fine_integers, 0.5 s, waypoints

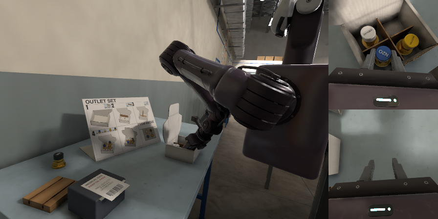R 556 -350 132, 42 24 -88, 49 -87 0, 42. L 432 -49 53, 64 -16 -75, -24 -97 0, 35. Base. Camera -32 621 391, 69 -70 -18, -70 -71 8
55639,-35034,13239,-28309,-7337,-7250,4218,43176,-4886,5336,28446,-3445,10690,3523,0,0,0

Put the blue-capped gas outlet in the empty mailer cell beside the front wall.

55602,-35052,13282,-28316,-7338,-7247,4218,43046,-4872,5286,28454,-3463,10656,5044,-3,3,1
